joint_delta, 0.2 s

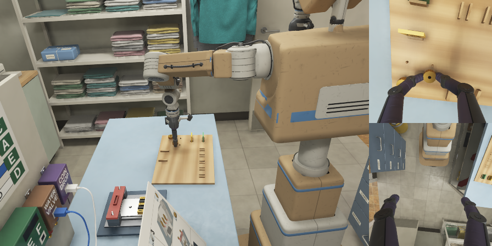R joints 133 -2 -99 84 -84 43 85, 343 -50 393, 0 0 -100, 0 100 0, 126, tips 0 -74 146, 0 74 147. L joints 81 67 -116 89 -55 -4 113, 312 497 26, 0 0 -100, -100 -2 0, 20, tips 0 17 146, 0 -20 146. Torso joints 572. Base. Camera -816 527 780, 86 -6 -50, -10 -99 -5

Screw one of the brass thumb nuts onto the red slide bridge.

R500500500501500500500500 L501501500502499499501484t500474486i500539478 B500500500
